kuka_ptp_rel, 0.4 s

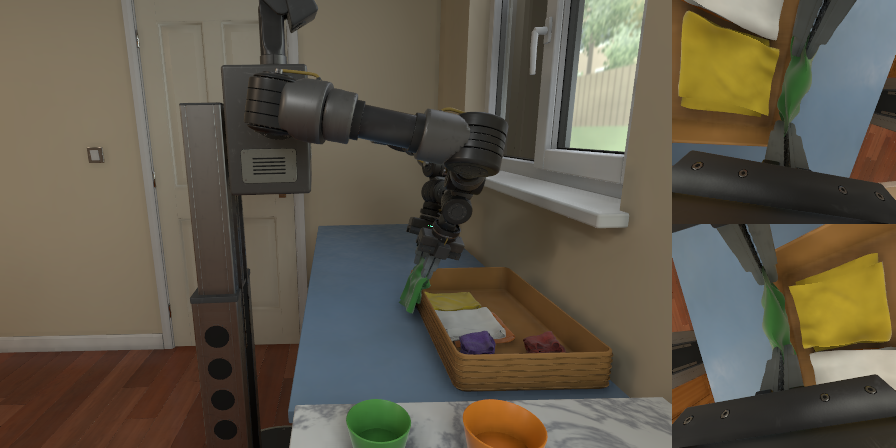R joints 79 14 -107 92 -58 7 82, 435 -31 918, -25 28 -93, 96 -5 -27, 3. L joints 82 14 -110 91 -62 10 75, 441 74 919, -28 -17 -95, -96 5 27, 4. Torso joints 863. Base. Camera 143 -1068 1299, 5 97 -22, 100 -5 -2

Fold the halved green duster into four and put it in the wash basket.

R: PTP_REL {A1 0.04, A2 -0.16, A3 0.01, A4 -0.34, A5 -0.05, A6 0.18, A7 -0.12}
R: GRIP(0.0)
L: PTP_REL {A1 -0.04, A2 0.03, A3 -0.02, A4 -0.16, A5 0.02, A6 0.05, A7 -0.18}
L: GRIP(0.0)
